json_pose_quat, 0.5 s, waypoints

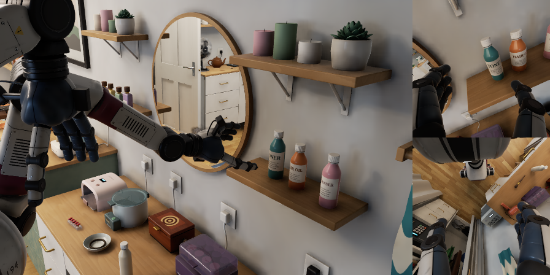R 316 46 235, 0 0 -100, 0 100 0, 126, tips 0 -75 145, 23 74 147, 0 74 147, -23 74 147. L 588 518 97, 76 59 -25, 45 -77 -45, 113, tips 0 67 145, 23 -64 147, 0 -64 147, -23 -64 147. Camera 596 -452 487, -10 93 -35, 99 11 0
{"right": {"position": [0.316, 0.046, 0.235], "rotation": [0.000, 0.000, 1.000, 0.001], "gripper": 0.126, "thumb": [0.000, -0.075, 0.145], "index": [0.023, 0.074, 0.147], "middle": [0.000, 0.074, 0.147], "ring": [-0.023, 0.074, 0.147]}, "left": {"position": [0.588, 0.518, 0.097], "rotation": [0.330, -0.788, -0.071, -0.515], "gripper": 0.113, "thumb": [0.000, 0.067, 0.145], "index": [0.023, -0.064, 0.147], "middle": [0.000, -0.064, 0.147], "ring": [-0.023, -0.064, 0.147]}}

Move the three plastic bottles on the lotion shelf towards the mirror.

{"right": {"position": [0.315, 0.047, 0.235], "rotation": [0.000, 0.000, 1.000, 0.000]}, "left": {"position": [0.599, 0.527, 0.088], "rotation": [0.209, -0.755, -0.082, -0.615], "gripper": 0.082, "thumb": [0.000, 0.054, 0.145], "index": [0.023, -0.044, 0.147], "middle": [0.000, -0.044, 0.147], "ring": [-0.023, -0.044, 0.147]}}
